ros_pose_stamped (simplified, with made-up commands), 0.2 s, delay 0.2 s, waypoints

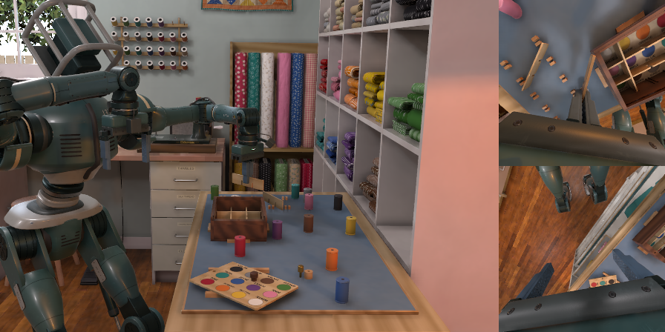R 350 -39 267, 0 0 -100, 0 100 0, 110. L 325 461 124, 0 0 -100, -4 -100 0, 3. Base. Camera 1464 -849 560, -64 74 -22, 75 66 1
right_pose: {position: {x: 0.3503, y: -0.0387, z: 0.2671}, orientation: {x: 0.000, y: 1.000, z: 0.000, w: 0.000}}
right_gripper: {position: 0.1100}
left_pose: {position: {x: 0.3254, y: 0.4607, z: 0.1239}, orientation: {x: -1.000, y: 0.018, z: 0.001, w: 0.001}}
left_gripper: {position: 0.0031}
base: {forward: 0.0000, left: 0.0000, turn_left: 0.000}

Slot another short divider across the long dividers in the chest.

right_pose: {position: {x: 0.3507, y: -0.0388, z: 0.2678}, orientation: {x: 0.000, y: 1.000, z: 0.001, w: 0.000}}
left_pose: {position: {x: 0.3704, y: 0.3937, z: 0.1339}, orientation: {x: -0.991, y: -0.133, z: 0.002, w: 0.000}}
left_gripper: {position: 0.0001}
base: {forward: 0.0005, left: -0.0004, turn_left: 0.000}
